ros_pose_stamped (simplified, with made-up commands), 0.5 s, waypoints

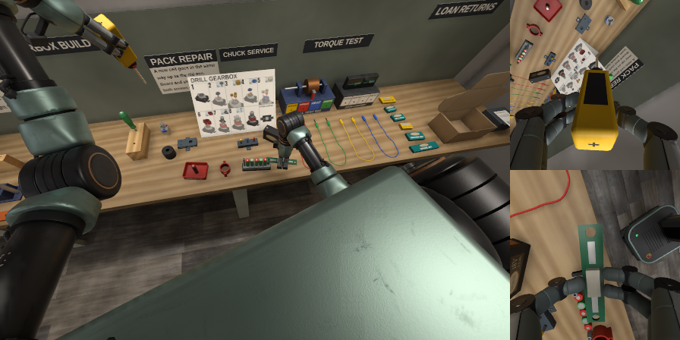R 453 -332 121, 0 0 -100, -84 54 0, 20, tips 0 -20 130, 12 16 131, -12 16 131. L 701 53 585, 47 -41 -78, 86 39 32, 36, tips 0 27 145, 12 -26 146, -12 -26 146. Base. Camera 113 -32 819, 44 -22 -87, -45 -89 0
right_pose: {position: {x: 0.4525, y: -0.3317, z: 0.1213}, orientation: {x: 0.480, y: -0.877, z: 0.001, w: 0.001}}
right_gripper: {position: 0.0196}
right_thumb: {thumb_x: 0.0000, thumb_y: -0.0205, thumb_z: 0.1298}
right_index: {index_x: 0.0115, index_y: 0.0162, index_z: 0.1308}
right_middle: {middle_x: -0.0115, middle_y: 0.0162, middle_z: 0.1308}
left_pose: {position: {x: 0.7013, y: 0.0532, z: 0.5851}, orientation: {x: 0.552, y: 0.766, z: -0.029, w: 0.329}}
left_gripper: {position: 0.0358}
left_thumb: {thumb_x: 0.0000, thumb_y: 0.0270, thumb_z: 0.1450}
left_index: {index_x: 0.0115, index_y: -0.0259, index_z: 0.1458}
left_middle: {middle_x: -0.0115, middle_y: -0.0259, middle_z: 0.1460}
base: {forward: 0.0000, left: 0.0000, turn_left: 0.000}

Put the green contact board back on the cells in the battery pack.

right_pose: {position: {x: 0.5070, y: -0.2449, z: 0.1053}, orientation: {x: 0.549, y: -0.836, z: 0.000, w: 0.003}}
right_gripper: {position: 0.0051}
right_thumb: {thumb_x: 0.0000, thumb_y: -0.0144, thumb_z: 0.1267}
right_index: {index_x: 0.0115, index_y: 0.0102, index_z: 0.1278}
right_middle: {middle_x: -0.0115, middle_y: 0.0102, middle_z: 0.1278}
left_pose: {position: {x: 0.7022, y: 0.0550, z: 0.5851}, orientation: {x: 0.554, y: 0.766, z: -0.032, w: 0.325}}
left_gripper: {position: 0.0209}
left_thumb: {thumb_x: 0.0000, thumb_y: 0.0002, thumb_z: 0.1341}
left_index: {index_x: 0.0115, index_y: -0.0048, index_z: 0.1390}
left_middle: {middle_x: -0.0115, middle_y: -0.0039, middle_z: 0.1380}
base: {forward: 0.0004, left: 0.0000, turn_left: 0.000}
